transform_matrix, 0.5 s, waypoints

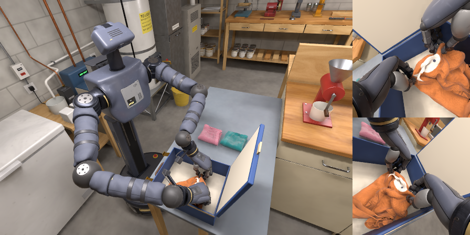R 632 -175 83, -4 13 -99, 46 88 10, 3, tips 16 39 123, 21 58 125, 4 57 126, -13 52 122, -28 53 109. L 584 -72 60, -2 -12 -99, -97 -25 5, 3, tips 16 -41 122, 20 -57 125, 4 -59 124, -12 -56 122, -27 -57 109. Base. Camera 833 -498 854, -50 58 -64, 80 59 -9
right matrix: -0.888 0.459 -0.043 0.632 0.450 0.883 0.131 -0.175 0.098 0.097 -0.990 0.083; gripper: 0.003; thumb: 0.016 0.039 0.123; index: 0.021 0.058 0.125; middle: 0.004 0.057 0.126; ring: -0.013 0.052 0.122; little: -0.028 0.053 0.109
left matrix: 0.259 -0.966 -0.021 0.584 -0.960 -0.255 -0.121 -0.072 0.111 0.052 -0.992 0.060; gripper: 0.003; thumb: 0.016 -0.041 0.122; index: 0.020 -0.057 0.125; middle: 0.004 -0.059 0.124; ring: -0.012 -0.056 0.122; little: -0.027 -0.057 0.109
base: 0.000 0.000 0.000

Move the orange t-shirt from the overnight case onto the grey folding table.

right matrix: -0.837 0.545 -0.053 0.633 0.540 0.837 0.092 -0.172 0.094 0.049 -0.994 0.093; gripper: 0.000; thumb: 0.016 0.048 0.121; index: 0.020 0.053 0.124; middle: 0.004 0.053 0.124; little: -0.028 0.054 0.109
left matrix: 0.125 -0.991 0.047 0.573 -0.987 -0.128 -0.092 -0.070 0.097 -0.035 -0.995 0.089; gripper: 0.000; thumb: 0.016 -0.046 0.121; index: 0.020 -0.052 0.124; middle: 0.004 -0.057 0.124; ring: -0.013 -0.055 0.122; little: -0.027 -0.056 0.109
